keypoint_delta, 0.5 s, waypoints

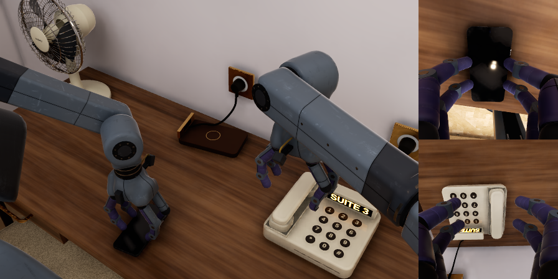R 152 682 648, 0 100 0, -81 0 59, 89, tips 22 -54 176, 22 54 176, -22 55 176, -22 -54 176. L -201 847 695, 0 100 0, 90 0 -44, 51, tips 22 34 175, 22 -36 175, -22 -36 175, -22 38 175. Camera 874, -3 65 76, 100 4 0

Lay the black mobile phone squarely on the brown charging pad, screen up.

R500500500503499497496499502t500500500i500500500m500500500r500500500 L488448518488501512511501490t500486496i500524494m500524494r500475493
